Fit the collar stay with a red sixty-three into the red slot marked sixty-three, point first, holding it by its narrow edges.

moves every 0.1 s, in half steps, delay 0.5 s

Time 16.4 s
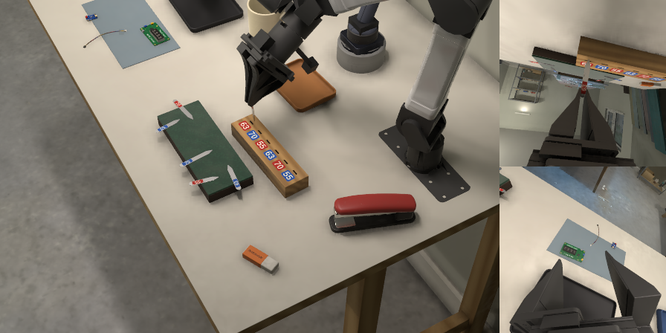C549 R450740590436564457423453544075 L493748503434563458552497414008

L506504499498500500500
L506488499495500505500
L506484499492498511500
L506486503494498515500
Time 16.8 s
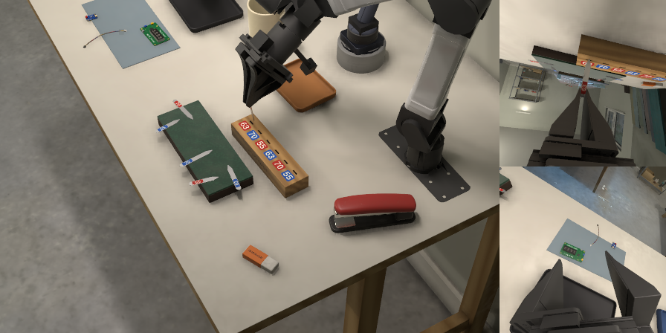C549 R450740590436564457423453544075 L493748503434562458552497414008

L505488505494498517500
L502488502496498518500
L502492502496498516500
L502496500496498514500
L501506496495498507500
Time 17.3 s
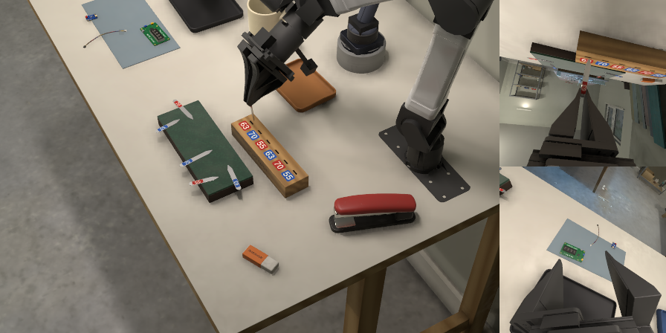C549 R450740590436564457423453544075 L493747503431557456552496415008

L497514494496498501500
L497512494
hold
hold
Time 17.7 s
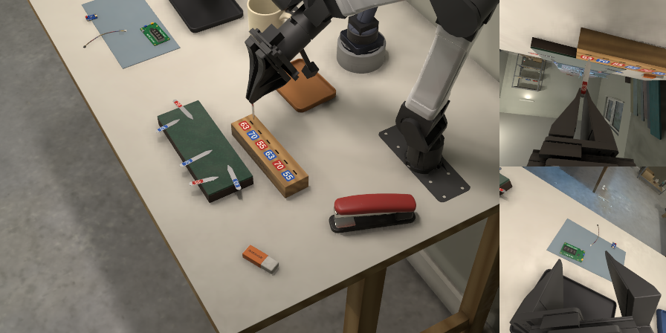C549 R450740590436564457423453544075 L494746503427550453552496415008

hold
L499508494
L499510492496498499500
L499510492
